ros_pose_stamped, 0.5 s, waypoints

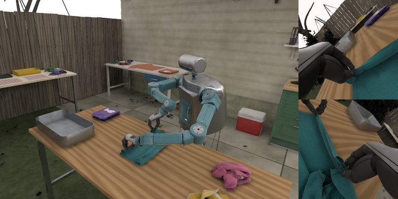R 433 101 889, 0 0 -100, 93 -38 0, 0, tips 16 40 123, 22 56 124, 4 55 124. L 651 234 853, 29 -33 -90, -59 68 -44, 0, tips 16 -42 123, 21 -55 124, 4 -55 123. Base. Camera 800 1304 1576, -25 -91 -34, -97 25 2
right_pose: {position: {x: 0.4327, y: 0.1013, z: 0.8893}, orientation: {x: -0.830, y: -0.557, z: -0.002, w: 0.001}}
right_gripper: {position: 0.0000}
right_thumb: {thumb_x: 0.0161, thumb_y: 0.0404, thumb_z: 0.1228}
right_index: {index_x: 0.0215, index_y: 0.0558, index_z: 0.1244}
right_middle: {middle_x: 0.0042, middle_y: 0.0546, middle_z: 0.1238}
left_pose: {position: {x: 0.6513, y: 0.2337, z: 0.8535}, orientation: {x: -0.342, y: 0.912, z: -0.212, w: 0.079}}
left_gripper: {position: 0.0000}
left_thumb: {thumb_x: 0.0155, thumb_y: -0.0415, thumb_z: 0.1225}
left_index: {index_x: 0.0211, index_y: -0.0549, index_z: 0.1244}
left_middle: {middle_x: 0.0041, middle_y: -0.0545, middle_z: 0.1234}
base: {forward: 0.0000, left: 0.0000, turn_left: 0.000}

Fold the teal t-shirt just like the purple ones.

right_pose: {position: {x: 0.4154, y: 0.1223, z: 0.8493}, orientation: {x: -0.751, y: -0.660, z: -0.001, w: 0.003}}
right_thumb: {thumb_x: 0.0163, thumb_y: 0.0461, thumb_z: 0.1205}
right_index: {index_x: 0.0210, index_y: 0.0501, index_z: 0.1224}
right_middle: {middle_x: 0.0043, middle_y: 0.0534, middle_z: 0.1232}
left_pose: {position: {x: 0.6388, y: 0.2494, z: 0.8315}, orientation: {x: -0.336, y: 0.894, z: -0.279, w: 0.105}}
left_thumb: {thumb_x: 0.0159, thumb_y: -0.0471, thumb_z: 0.1206}
left_index: {index_x: 0.0207, index_y: -0.0494, index_z: 0.1223}
left_middle: {middle_x: 0.0041, middle_y: -0.0546, middle_z: 0.1233}
base: {forward: 0.0000, left: -0.0001, turn_left: 0.000}
